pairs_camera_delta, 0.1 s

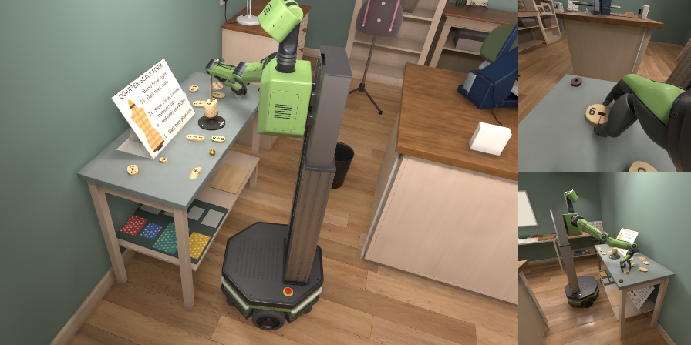R -107 -449 2123, 15 41 90, 91 30 -29, 26, tips 15 17 124, 16 74 125, 6 44 70, -10 41 62. Base. Camera 1811, 6 -77 -64

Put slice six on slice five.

position x=+0 y=-10 z=-8 rotation rx=-0.3 ry=+0.8 rz=-0.2 grip=-15 thumb thumb_x=+1 thumb_y=+12 thumb_z=-2 index index_x=+1 index_y=-12 index_z=-2 middle middle_x=+0 middle_y=+0 middle_z=-2 ring ring_x=+0 ring_y=+0 ring_z=-1 | base forward=+0 left=+0 turn_left=+0.0
